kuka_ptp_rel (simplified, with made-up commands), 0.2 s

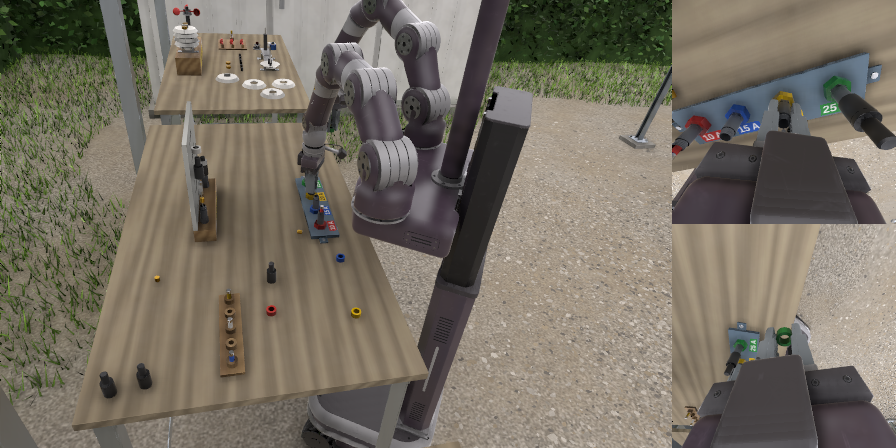R joints 30 24 29 94 0 33 5, 399 -381 154, -1 1 -100, -57 -82 0, 23. L joints -48 47 27 76 0 29 54, 361 -139 50, 1 0 -100, 10 -99 0, 18. Torso joints 812. Base. Camera -107 1007 815, 25 -77 -59, -93 -36 8

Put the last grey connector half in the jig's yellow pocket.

R: GRIP(0.7)
L: PTP_REL {A1 0.01, A2 0.05, A3 -0.02, A4 -0.09, A5 0.02, A6 -0.05, A7 0.48}
L: GRIP(35.3)
